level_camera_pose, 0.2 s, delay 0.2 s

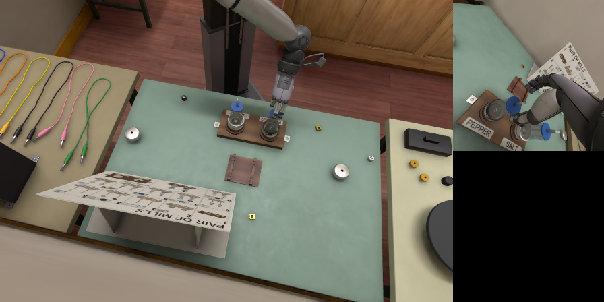R 178 702 466, 0 100 0, -31 0 -95, 58, tips 13 4 105, 20 74 105, 5 74 105, -8 34 55. Base. Camera 897, 1 91 41, 100 -2 0
R544676366500600500469500405058t500500500i500500500m500500500r500500500 B500500500

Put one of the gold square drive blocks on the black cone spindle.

R546672367500600500469500405058i500499500r500500499
